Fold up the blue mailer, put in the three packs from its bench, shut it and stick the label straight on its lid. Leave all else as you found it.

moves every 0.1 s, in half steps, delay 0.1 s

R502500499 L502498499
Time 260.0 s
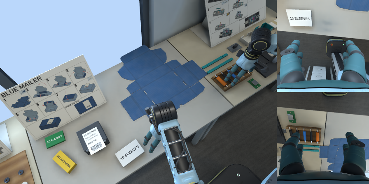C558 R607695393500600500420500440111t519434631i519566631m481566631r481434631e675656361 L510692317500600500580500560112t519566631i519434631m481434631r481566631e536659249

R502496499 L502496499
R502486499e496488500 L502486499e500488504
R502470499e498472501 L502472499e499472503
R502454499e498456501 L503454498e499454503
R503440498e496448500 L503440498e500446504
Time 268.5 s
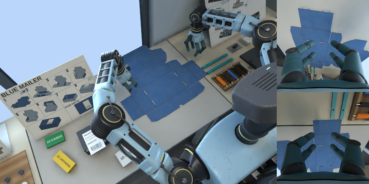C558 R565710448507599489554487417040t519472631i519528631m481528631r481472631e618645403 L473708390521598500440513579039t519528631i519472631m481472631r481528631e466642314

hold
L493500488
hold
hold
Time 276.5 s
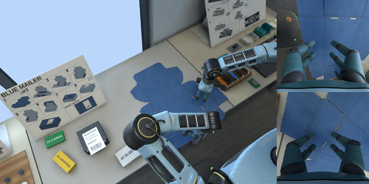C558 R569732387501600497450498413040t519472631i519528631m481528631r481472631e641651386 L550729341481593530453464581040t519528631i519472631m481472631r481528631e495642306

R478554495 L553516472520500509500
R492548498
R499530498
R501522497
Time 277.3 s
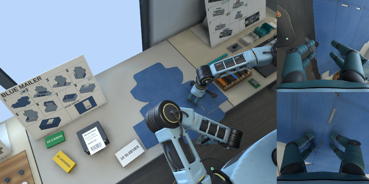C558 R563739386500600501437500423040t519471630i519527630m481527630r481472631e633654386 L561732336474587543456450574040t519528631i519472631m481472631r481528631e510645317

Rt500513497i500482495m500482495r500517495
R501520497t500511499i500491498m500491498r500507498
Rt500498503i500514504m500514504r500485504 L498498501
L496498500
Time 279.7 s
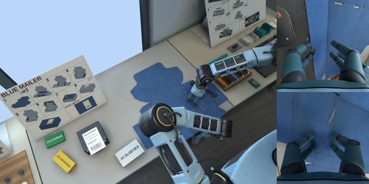C558 R563739386499600500436499423040t519472631i519528631m481529631r481473631e633654386 L556732343477589539455455577043t519528631i519468632m481469631r481528631e503642313

L464460560480500486500i500506499m500506499
L461474566481500488500i500507499
Rt499499501 L460488569485500491500m500507499
Ri500507501 L461500566i500507499
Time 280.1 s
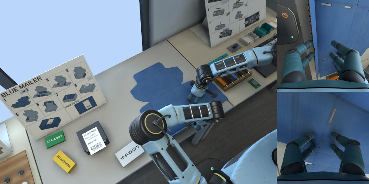C558 R563739386499600500436499423040t519472631i519528631m481529631r481472631e633654386 L550724352484595527452469582043t519528631i519469632m481469632r481528631e496641307

L463512562495500496500i500508498m500507498
L469518552m500508498
L476522541
L482520528i500506499
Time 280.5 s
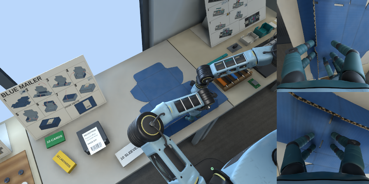C558 R563739386500600500436500423040t519472631i519528631m481529631r481472631e633654386 L545725362487597522451474583040t519528631i519472631m481472631r481528631e495645307

hold
Rt499500501m500505501 L499500498
L511484479
L523476460m500504500
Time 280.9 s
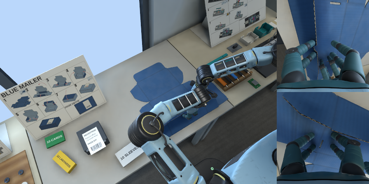C558 R563739386500600500436500423040t518472631i519528631m481529631r481472631e633654386 L543727365487597522451475584039t519528631i519473631m481473630r481528631e495646308

Ri500507501 L532476445503500501500i500503500e503470489
L538494432504500502500m500501500
Rt500500501 L545522421i500500501
L542536427m500499501
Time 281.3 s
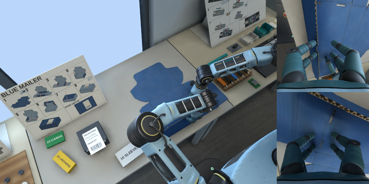C558 R563739386500600500436500423040t518472631i519528631m481529631r481472631e633654386 L548724357487596524451473583035t519528631i519476630m481476630r481528631e495643307

Rm500504500 L529534447i500498501m500497501
L516520472i500497500m500496501
Li500497500m500497500
hold
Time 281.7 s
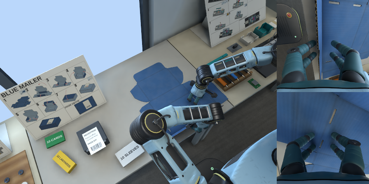C558 R563739387500600500436500423040t519472631i519529631m481529631r481472631e633654386 L553729348486596524451472583037t519528631i519475631m481474631r481528631e497643309

Rm500503501
Rt499500500 Li500499500
hold
R500516500 Lt500495500i500505500m500505500r500494500
R500492507498502504500i500506502
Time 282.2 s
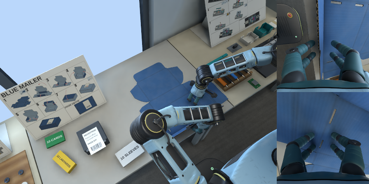C558 R563739386500600500436500423040t519472631i519528631m481529631r481472631e633654386 L553729347486596524451472583039t519528631i519472631m481472631r481528631e497643309

R498464520495506508500m500502502 Lt500495500i500505500m500505500r500494500
R498452546489514521500m500501501 Lt500495500i500505500m500505500r500494500
R500450566483524534500i500498499m500498499 Lt500495500i500505500m500505500r500494500
R501466579477530542500t501500500i500495499m500497499 Lt500495500i500505500m500505500r500494500
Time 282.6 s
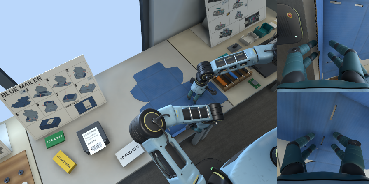C558 R562735390496600497434495425045t518472631i519533633m481531632r481472631e636653386 L553729348486596524451473583028t519522631i519478631m481478631r481521631e497643309

R502478588474534546500 Lt500495500i500505500m500505500r500494500
R502486591473536547500i500497499 Lt500495500i500505500m500505500r500494500
R502488591473536547500 Lt500495500i500505500m500505500r500494500
R501490589473536547500 Lt500495500i500505500m500505500r500494500
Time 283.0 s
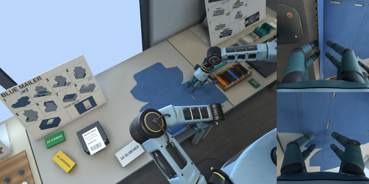C558 R562730403471595486426469441041t519472631i519529632m481529631r481472631e648658387 L553729348486596524451472583016t519516631i519484631m481484631r481514631e497643309

R501490589475536548500 Lt500495500i500505500m500505500r500494500
R499490587475536548500 Lt500495500i500505500m500505500r500494500
R499492587474538549500 Lt500495500i500506500m500505500r500495500
R496496585473538547500 Lt500495500i500506500m500505500
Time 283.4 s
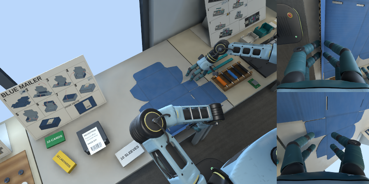C558 R561729416447583481427444460040t519472631i519528631m481528631r481472631e654666386 L553729348486596524451472583006t519510631i519488631m481488631r481508631e497643309

R493504580474536546500 L499496498t500497499i500506498m500506498r500493497
R485524552481526535500 L499478498497500499500t500487492i500522486m500522487r500476485
R477542524490516522500 L499454498495500496500t500477484i500536472m500536473r500463470
R480538503 L499430498492500495500t500474481i500540465m500540466r500459463
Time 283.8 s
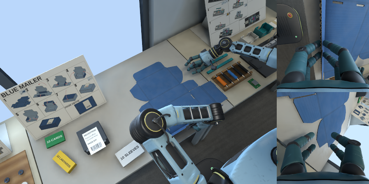C558 R560728431423561484440421486040t519472631i519528631m481528631r481472631e653676385 L553728348486596524451473583000t519506630i519492631m481491631r481506631e497643308

R487522494 L499416498490500495500i500539467r500460464
L499408498489500493500
R497500495500502500500 L500408500489500493500
L500418500490500495500
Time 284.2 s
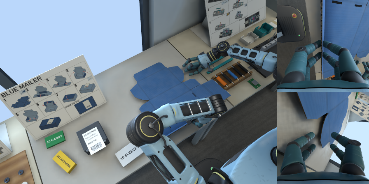C558 R558733432419557485444418489040t519472631i519528631m481528631r481472631e651679385 L553716348489598519451478584000t519505629i519493630m481492630r481504631e495639304

L499432498491500496500e498478485
L499456498493500497500e501484490
hold
hold
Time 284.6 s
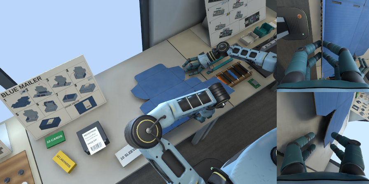C558 R557733432419557486443418490040t519472631i519528631m481528631r481472631e651679385 L553705348492599514450484585000t519505629i519493630m481492630r481504631e494635301

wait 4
L500500496
hold
L500500496
hold
hold
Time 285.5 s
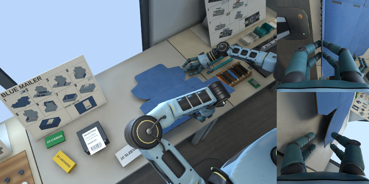C558 R557733432419557486443418490040t519472631i519528631m481528631r481472631e651679385 L553703348492599513450485585000t519505629i519493630m481492630r481504631e494635301

R474498485 L500500496
R451500474 L500502496
R434500465 Lt500476483m500539466
R433500468 L499506498501500502500
R446496481501498502500 L499522498504500502500
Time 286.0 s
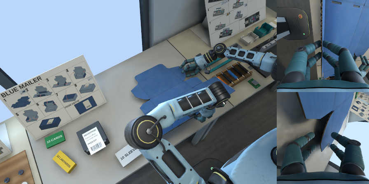C558 R551733429419557485443418490040t519472631i519528631m481528631r481472631e648680385 L553704347492599513450485585000t518505629i519493630m481492630r481504631e494635301

R460494496502498503500 L501544497507500503500
R471492511503496505500 L501566497509500504500
R474492516 L501582497510500505500
R476492515504496502500 L500590496511500507500
